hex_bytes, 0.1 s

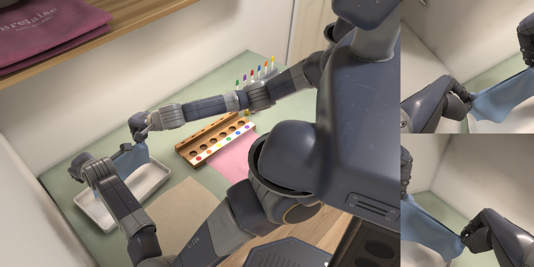R -278 735 738, -27 96 12, -73 -28 62, 0, tips 14 38 124, 21 49 125, 2 46 125, -12 47 122, -28 49 109. L -395 733 592, -15 96 25, 73 28 -63, 0, tips 13 -41 122, 22 -48 125, 5 -52 126, -12 -47 122, -28 -49 109. Base. Camera 895, -6 70 71, 100 8 0

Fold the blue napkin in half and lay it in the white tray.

8328688417D87FC7F7FFF8008008008008008008008008008008008008008008007B478C83B814800807FFF800800800800800800800800800800800800800800800800800800
